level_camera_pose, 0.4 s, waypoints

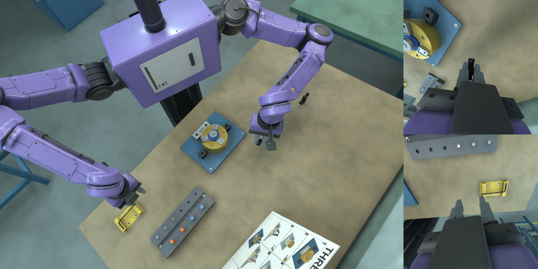R -340 767 144, 0 100 0, -60 0 -80, 40. L 85 777 325, -13 99 -7, 97 11 -23, 14. Base. Camera 898, -14 90 42, 99 15 0
R415692286500600500440500420040 L521694331487599493597511477014 B500500500

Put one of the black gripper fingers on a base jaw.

L493687347477597489595520476008
